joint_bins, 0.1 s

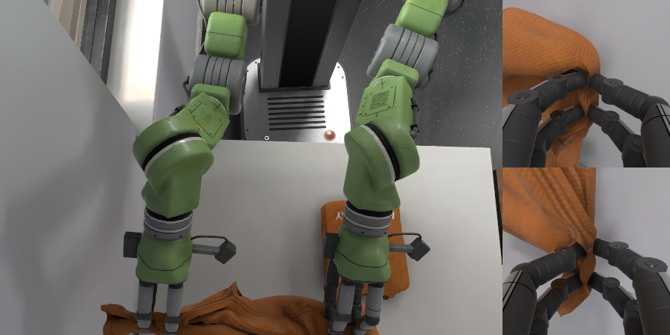R joints 12 42 27 78 140 117 132, 745 -347 534, 76 -18 -62, 64 3 77, 0, tips 17 -5 147, 18 11 148, -18 6 148, -18 -9 148. L joints -28 45 33 56 136 95 -9, 764 -87 535, 82 -14 -56, 56 1 83, 0, tips 18 9 146, 18 -7 146, -18 -8 147, -18 7 147. Torso joints 805. Base. Camera 705 -216 1203, -25 1 -97, 5 100 0

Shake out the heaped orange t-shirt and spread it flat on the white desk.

127 137 117 117 135 109 139 0 128 128 128 128 128 128 128 128 128 128 128 128 131 138 115 118 137 107 137 0 128 128 128 128 128 128 128 128 128 128 128 128 128 128 128 128
